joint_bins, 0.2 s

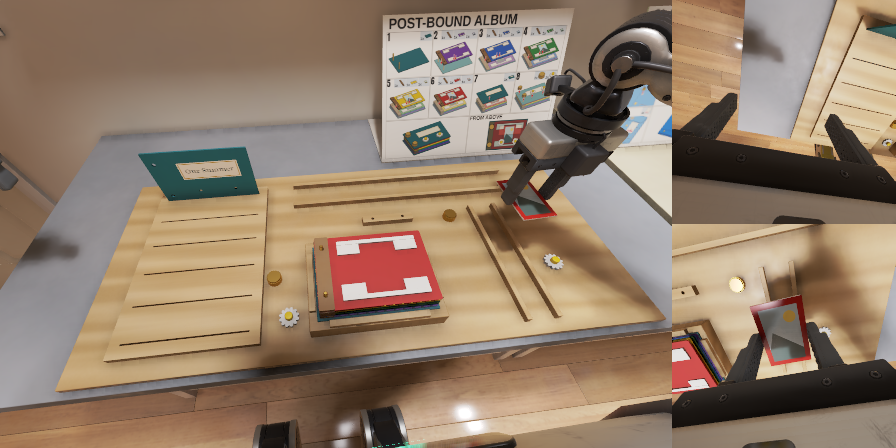R joints 82 74 -82 110 -93 90 33, 397 -355 133, 1 0 -100, 4 -100 0, 55. L joints 106 72 -97 89 -85 99 16, 434 435 215, 0 0 -100, -1 -100 0, 110. Torso joints 398. Base. Head -7 52. Camera 115 -9 464, 61 -8 -79, -12 -99 0

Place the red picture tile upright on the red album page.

128 112 129 153 126 132 172 104 128 128 128 128 128 128 128 255 128 128 128 128 128 128
